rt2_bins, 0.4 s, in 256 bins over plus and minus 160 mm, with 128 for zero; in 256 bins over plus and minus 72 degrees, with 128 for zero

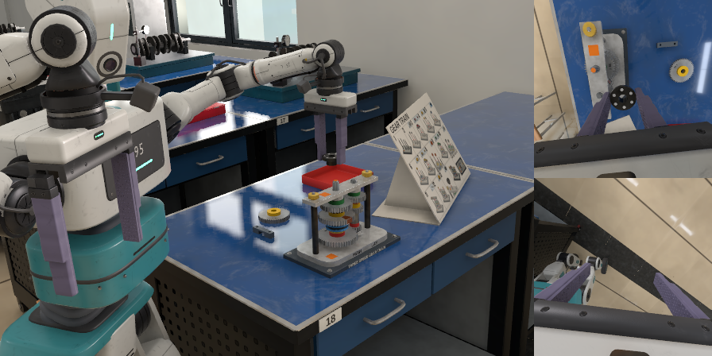R 332 -384 398, 0 0 -100, 0 -100 0, 128. L 379 517 228, 0 -1 -100, -92 39 0, 49. Base. Camera 769 -944 731, -34 88 -34, 94 34 -6

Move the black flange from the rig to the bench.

0 128 128 128 128 128 128 0 107 182 87 128 128 136 179 128 128 128
